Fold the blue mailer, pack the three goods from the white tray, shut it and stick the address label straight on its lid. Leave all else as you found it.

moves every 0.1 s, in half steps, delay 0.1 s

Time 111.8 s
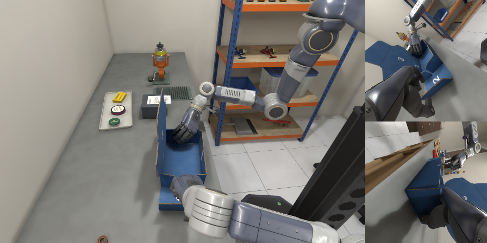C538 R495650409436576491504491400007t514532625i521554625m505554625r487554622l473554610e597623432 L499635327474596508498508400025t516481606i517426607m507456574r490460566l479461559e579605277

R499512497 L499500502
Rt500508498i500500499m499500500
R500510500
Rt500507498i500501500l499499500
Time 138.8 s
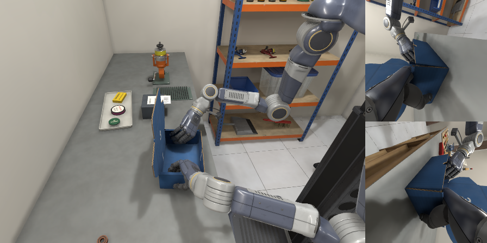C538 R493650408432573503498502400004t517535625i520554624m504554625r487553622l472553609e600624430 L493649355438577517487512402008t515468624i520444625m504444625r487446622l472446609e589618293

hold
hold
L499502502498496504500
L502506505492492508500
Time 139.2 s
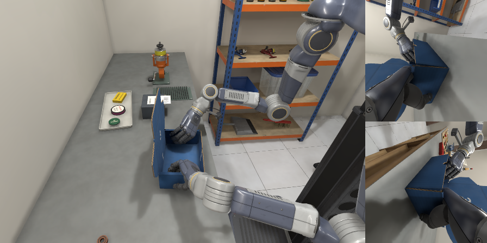C538 R493650408432573503497502400004t517535625i520554624m504554625r487553622l472553609e600624430 L493649355439577517487512402008t515468624i521444625m504445625r487446622l472446609e588618293

L502508505494492508500
L500510504498496506500i499513495r502507497l500502500
L500510504498498504500
hold
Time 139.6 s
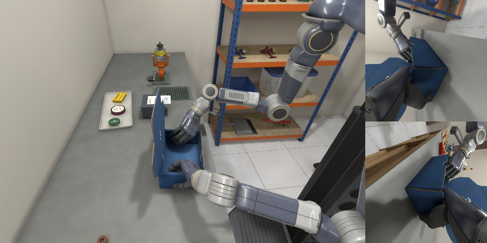C538 R493650408432573503497502400004t517535625i520554624m504554625r487553622l472553609e600624430 L493649355435575511491507401005t514467623i522447624m505447624r487447622l472446609e591619295

Lt506473489i498510496m500505498l501503499
hold
Lt506476490i498508496m500504498r500505498
L497506501506504502500t506481493i499506497m500503498
L494504498510508502500t506484495i500503498m500502499r500504498
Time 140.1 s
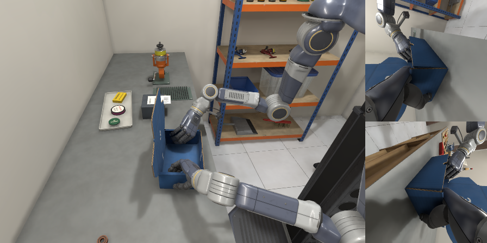C538 R493650408432573504497502400004t517535625i520554624m504554625r487553622l472553609e600624430 L493649355435575510492506401004t514466623i521448624m504447624r488447622l472447609e591619295

L494504498509506504500t505487496i500502499m500501499e499496493
L496506500508504506500t504488497i500501500m500501500
Rt508525490l502498500 L496508500507504505500t504489497i500501500m500501500r501503499l500502499
Lt503489497i500501500m499500500l499502499
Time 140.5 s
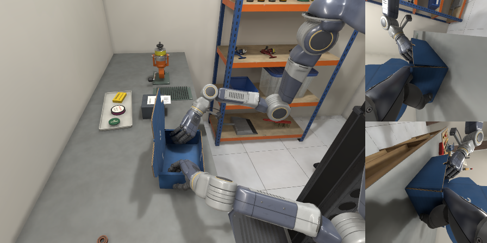C538 R493650408432573503498502400004t517535625i520554624m504554625r487553622l472553609e600624430 L492649355435574516488510401006t516468624i521447624m504447624r487448621l473447609e590618294

Lt503490497i500500501
Lt503490498
Lt502491498m501500500
L496514500504502506500i500501499
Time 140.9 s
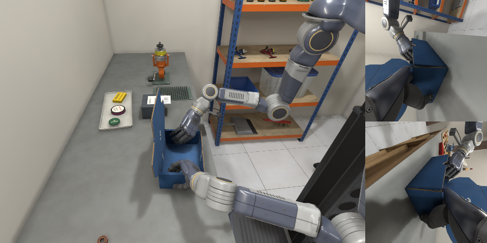C538 R493650408432573503498502400004t517535625i520554624m504554625r487553622l473553610e599624430 L492649355435574516488511401008t516469624i521446625m503446625r488447622l472447609e590618294

L494518499504502510500i500500499r500502499
L492520499503504512500t499490498i500502499m500501500l500501500
L492524499503504514500i500502499
L492528499502504516500t499490498
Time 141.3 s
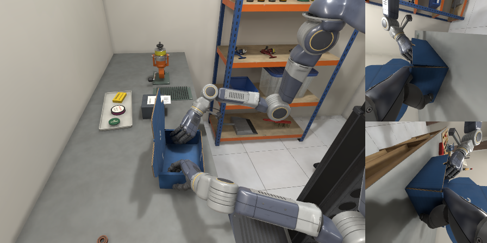C538 R493650408432573503498502400004t517535625i520554624m504554625r487553622l473553610e599624430 L492649355433572517488511401008t517470624i521446625m504446625r487447622l473447609e591619295

Rl500498499 L492532499502504516500
Lr500501500
L493530497
L494530498505506509500
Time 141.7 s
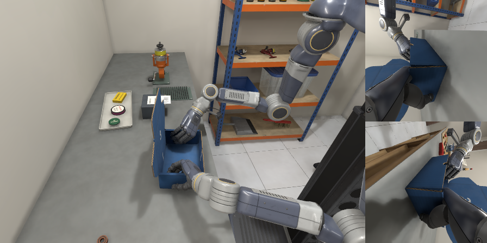C538 R493650408432573503498502400004t517535625i520554624m504554625r487553622l472553609e599624430 L492649355429569515488509401007t517470625i521448624m504447625r487448621l473447609e593619296

L494530498r500501499
hold
hold
R503514499494498498500t506519494i500494498m500497499r501496498 L498524499506502502500t499493498
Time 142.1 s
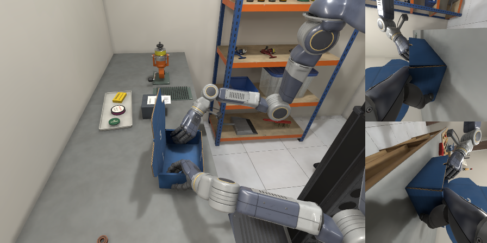C538 R494650408432573503497502400004t517535625i520554624m504554625r487553622l473552609e600624430 L491649355429569515487508401007t518469625i521448624m504447625r487448621l473447609e592619296

R502508501490496498500t502506498i500498499m500499499r500499499l500499500 L500520500504500500500t500498500
R502506501490494498500t500499500i500501500m500501500r500501500l500501500 L500514500504500500500t501501500i500499500m500499500r500499500l500499500
R502502501490494498500t500499500i500502500m500502500r500502500l500502500 L502506501500502500500t502503500i500498500m500498500r500498500l501498500
R502498501489494500500t500498499i500504500m500504500r500504500 L504500502498500499500t502503500i500496500m500496500r500497500l500498500
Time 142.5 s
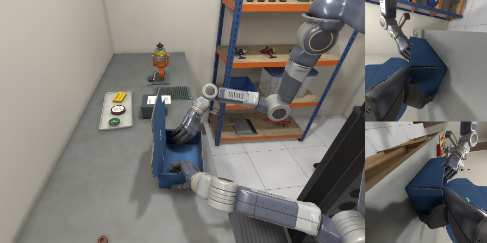C538 R494650408433574499499498400007t516532625i521554624m504554625r488554622l473553609e600624430 L492649355432572514489509401008t516470625i521447624m504447625r487447621l472446609e592619295

R502494501491494501500t501498499i500505500m500505500r500505500l500505500 L504496502498498499500t501504500i500495500m500495500r500496500l501496500
R503494499498498499500t499490499i500513501m500512500r500516500l500516500 L503494503496496500500t499510500i500485501m500488500r500487500l501486500
R504488500505504498500t499481499i500519501m500520500r500519500l499524500 L503484503492494499500t498517500i500480502m500477501r500476500l500480501
R507450499505508487500t499477500i500525501m500523501r500521500l499524501 L506446501492492488500t498517500i500478501r501480500l499477500
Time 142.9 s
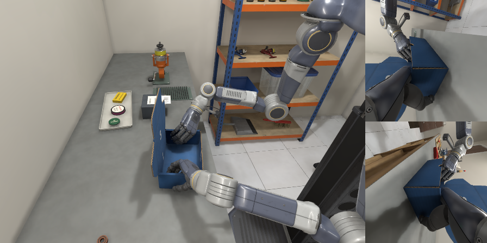C538 R494649408433574494502494400018t517528624i521561625m504561625r488562622l473561610e599624431 L492649355434575511491506401021t517476625i521439624m504440625r487440621l473439610e591619295

R510412502503510473500t499477500i500526500m500524500r500523500l498526497 L508410497496490474500t499510499i500485500m500485500r501488500l500485500
R507408514501514472500t500481501i500523500m500524500r500518500l500521494 L509408495502488470500m500492500r500492500l501491499e430460459
R507424525499518478500t500487500r500517499 L509422493506486470500i500497500l501495499
R510452539496522485500l501506497 L511448489514482473500r500496500
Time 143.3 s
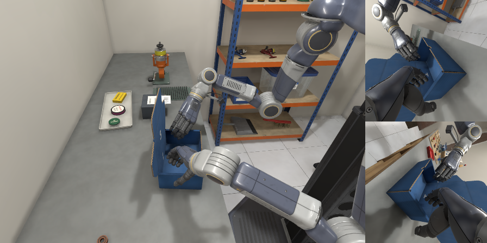C538 R495634409445584501493497400079t515499625i521594626m504592626r487590622l471594607e591622433 L494634354446584504499504400059t515491624i521417625m504417625r488419622l472416610e580613288

R510474548492524492500r500506499 L511470489518478477500
R510486552492526494500 L512480488519476480500t500500501
R510488552493528495500r500501500 L510482487519478480500
R508488551493528497500 L508484486522478479500
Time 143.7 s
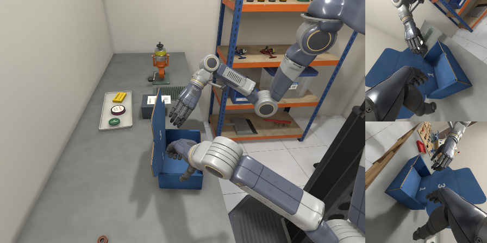C538 R497627419453588506475494403092t515493624i521600626m504600626r487600621l472600604e589621434 L496625352462592507516515402061t515491624i521416626m504415626r487415622l473413609e578612287

R507488551493526497500 L511484485520478478500
R508488553493526497500 L511484485519478480500
R508488553493526497500 L510484487519476480500
R510488554493528495500 L510484487519476480500
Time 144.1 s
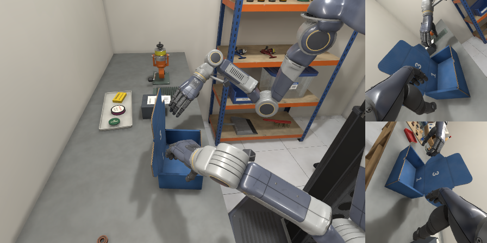C538 R499624431458590510455489411092t515493624i521600626m504601626r487601621l472600604e590622434 L499622349476595517536525410060t515491625i521416626m504415626r487415622l473413609e581613288

R508486551493528495500 L510482487519478480500
R508486551493526497500 L511484485520478478500
R507488551493526497500 L512484483522478479500
R502490546493528497500 L512484483521478481500
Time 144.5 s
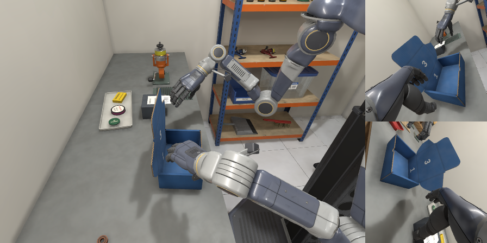C538 R501621443463592513437486424092t515493624i521600626m504601626r487601621l472600604e590622435 L501618346487595529556531423060t515491625i521416626m504415626r487415622l473413609e584615290

R497490542493526497500 L512486481519478480500
R492492538495526496500 L513488479519478480500
R487494531493526495500 L514490478519478480500e520506504
R482494527493526497500 L517490477520478478500
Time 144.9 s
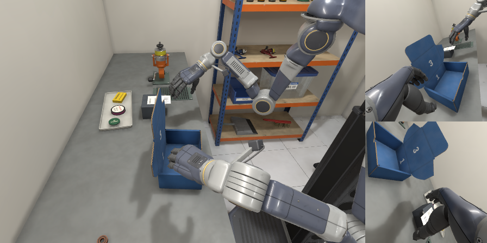C538 R500619453469594516422484439092t515493624i521600626m504601626r487601621l472600604e588621437 L504615342495590543573532440060t515491625i521416626m504415626r487415622l473413609e588617292

R481496524494528498500 L517490475520478478500
R478496521493528497500 L515490474519478480500
R474498519493526497500 L516492472519478480500
R472498519493526495500 L516492472520478478500
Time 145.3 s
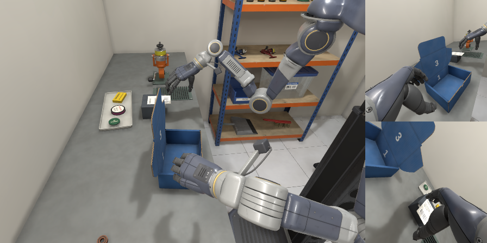C538 R495619458475596516411484458092t515493624i521600626m504601626r487601621l472600604e584620438 L507613337501583556587527458060t515491625i521416626m504415626r487415622l473413609e593619295

R471498518493528497500 L518492473520478478500
R471498516494528498500 L519492471519478480500
R473498517494526498500 L519492471519478480500
R471498516493526497500 L519492471519478480500
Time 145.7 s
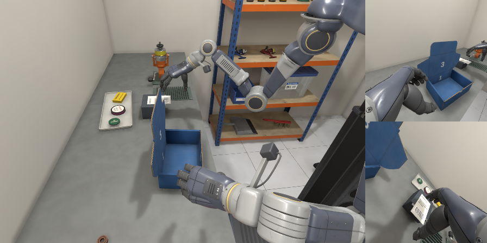C538 R489619462482597515403485479092t515493624i521600626m504601626r487601621l472600604e579617438 L511610331503573569596517478060t515491625i521416626m504415626r487415622l473413609e598621300

R471498516493526497500 L518492473519478480500
R472498519493526497500 L518492473520478478500
R472498519493526497500 L519492471520478478500
R471498516494528498500 L519492471519478480500
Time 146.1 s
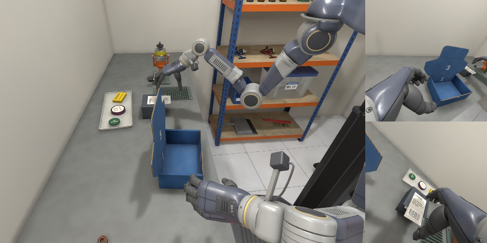C538 R482618466487598512401487500092t515493624i521600626m504601626r487601621l472600604e573614439 L514608325500561580600503497060t515491625i521416626m504415626r487415622l473413609e601623304

R471498516495528496500 L520494474519478480500
R471498518493526495500 L520494474520478478500
R472498519493526497500 L520492474520478478500
R473498517493526497500 L521492472519478480500
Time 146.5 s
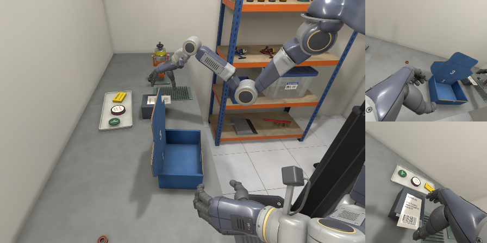C538 R476618470493599509403492521092t515493624i521600626m504601626r487601621l472600604e566610439 L518606320494548588598486514060t515491625i521416626m504415626r487415622l473413609e603624309

R473498517493526497500 L520492474519478480500
R472498519494526498500 L520492474519478480500
R472498519494528498500 L520492474519478480500
R472498519493528497500 L520492474521478481500
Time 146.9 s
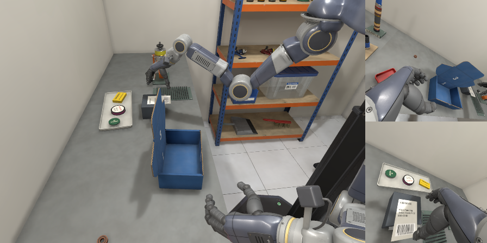C538 R469618474497600504409496541092t515493624i521600626m504601626r487601621l472600604e560604439 L522604314485535592590467528060t515491625i521416626m504415626r487415622l473413609e604624312

R474498515493524497500 L519492476519480480500
R485498509496514498500 L513494486512488488500
L506498496
hold
